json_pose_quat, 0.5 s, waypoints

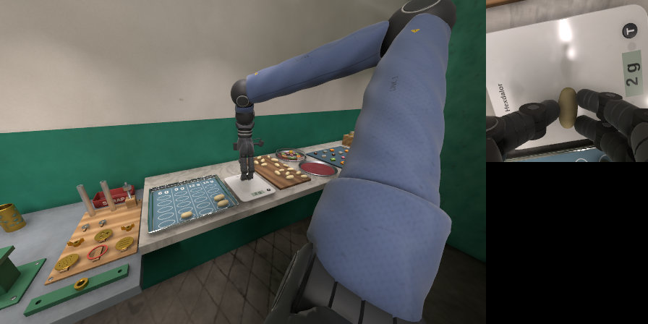R 464 -638 70, 0 0 -100, -73 68 0, 15, tips 0 -19 176, 15 18 178, -15 19 178. Base. Head -56 22. Camera 103 -84 407, 52 -77 -38, -83 -56 0
{"arm": {"position": [0.464, -0.638, 0.070], "rotation": [0.001, 0.398, -0.917, 0.001], "gripper": 0.015, "thumb": [0.000, -0.019, 0.176], "index": [0.015, 0.018, 0.178], "middle": [-0.015, 0.019, 0.178]}, "base": [0.000, 0.000, 0.000], "head": [-0.980, 0.388]}

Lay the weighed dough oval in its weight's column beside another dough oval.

{"arm": {"position": [0.524, -0.538, 0.068], "rotation": [0.001, 0.487, -0.874, 0.003], "gripper": 0.000, "thumb": [0.000, -0.015, 0.175], "index": [0.015, 0.015, 0.177], "middle": [-0.015, 0.016, 0.177]}}
